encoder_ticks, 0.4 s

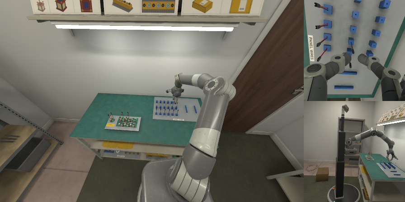R joints 40 57 42 78 -59 63 -3, 724 -173 154, 11 -1 -99, 99 -7 11, 13, tips 0 -19 175, 30 125 157, 0 18 178, -30 122 159. Torso joints 825. Base. Head -7 46. Camera 20 147 896, 69 -9 -72, -12 -99 0
2504,2695,2525,2936,1372,2767,2014,13,0,-19,175,30,125,157,0,18,178,-30,122,159,825,0,0,2048,1968,2569

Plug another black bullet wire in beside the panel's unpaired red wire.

2502,2701,2523,2935,1371,2762,2014,14,0,-18,175,30,125,157,0,17,178,-30,126,156,825,0,0,2048,1967,2569
